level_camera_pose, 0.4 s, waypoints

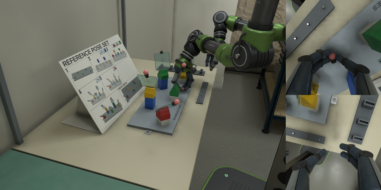R 357 466 1206, -18 98 3, 1 -3 100, 33, tips 0 -26 145, 12 24 147, -12 25 146. L 188 521 1054, 1 100 -3, -92 -1 -40, 11, tips 0 14 144, 12 -14 145, -12 -14 146. Base. Camera 550, 0 47 88, 100 0 0
R589616552482598503501497600033t500500500i500500500m500500500 L547630514501600497408499460011t500500500i500500500m500500500 B500500500

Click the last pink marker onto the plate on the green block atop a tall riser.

R589616552482598503501497600034i500500499 L547630514500600497408499461000t500474487i500522491m500523489
